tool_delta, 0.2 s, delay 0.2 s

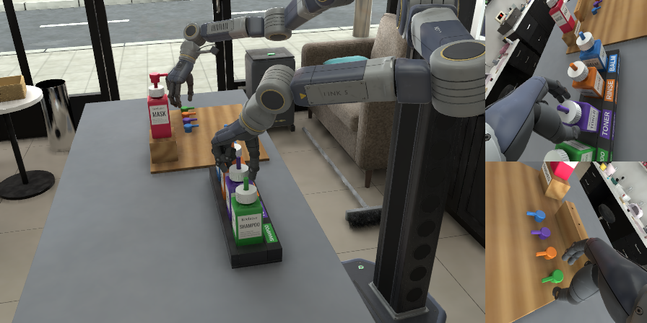R -228 570 1563, 0 100 0, -53 0 -85, 53, tips 15 13 124, 24 81 125, 6 81 125, -10 40 66, -22 39 59. L -24 480 878, 0 100 0, 76 0 -65, 55, tips 16 -12 124, 24 -81 126, 6 -82 125, -10 -41 61, -22 -39 55. Base. Camera 627, -2 46 89, 100 3 0

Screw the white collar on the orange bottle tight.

R499500500t500500500i500500500r500500499l500500500 L501499499500500435501t499500500i500500500m500500500r500500505l500501503 B500500500
